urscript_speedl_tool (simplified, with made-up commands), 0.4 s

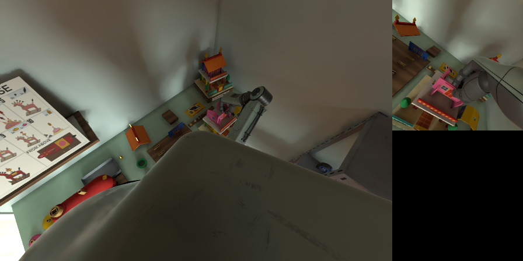R 168 702 519, -4 100 6, -68 -7 73, 0, tips 19 46 148, 30 64 149, 8 65 149, -14 52 67. Base. Head -66 61. Camera 909, 0 87 49, 100 0 0

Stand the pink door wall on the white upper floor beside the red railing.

speedl(in_tool([-0.001, -0.002, 0.026, 0.00, 0.00, 0.00]), a=5)
rq_move(255)
set_thumb([0.000, 0.000, 0.000])
set_index([0.000, 0.000, 0.000])
set_middle([0.000, 0.000, 0.000])
set_ring([0.000, 0.000, 0.000])
set_base([0.000, 0.000, 0.000])
set_head([0.00, 0.00])
